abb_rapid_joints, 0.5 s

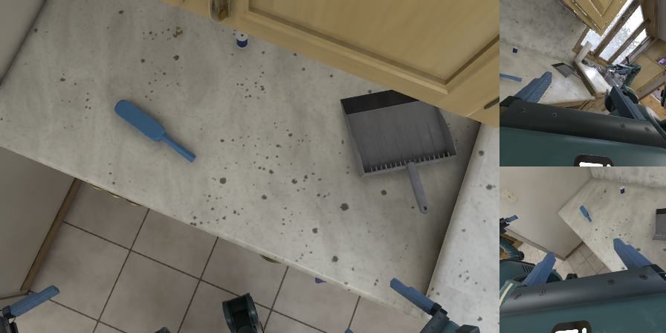R joints 121 132 -47 127 -39 96 10, 156 -389 389, 77 40 -50, 30 -92 -27, 109. L joints 46 37 -4 132 -72 67 17, 334 84 401, 13 -99 -7, -91 -15 38, 110. Torso joints 332. Camera 323 -230 1149, 17 -8 -98, -39 -92 1
T_ROB_R: MoveAbsJ [121.4,131.6,-47.0,126.6,-39.1,95.8,9.6], vmax, fine, tool0;
T_ROB_R: g_MoveTo 109.5;
T_ROB_L: MoveAbsJ [46.1,37.0,-4.1,131.8,-71.6,66.5,16.6], vmax, fine, tool0;
T_ROB_L: g_MoveTo 110.0;
Set_torso [332.3];

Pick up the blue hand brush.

T_ROB_R: MoveAbsJ [111.5,118.7,-56.0,130.6,-60.1,79.4,15.0], vmax, fine, tool0;
T_ROB_R: g_MoveTo 50.3;
T_ROB_L: MoveAbsJ [45.8,37.0,-4.1,132.0,-71.7,66.5,16.5], vmax, fine, tool0;
Set_torso [333.8];
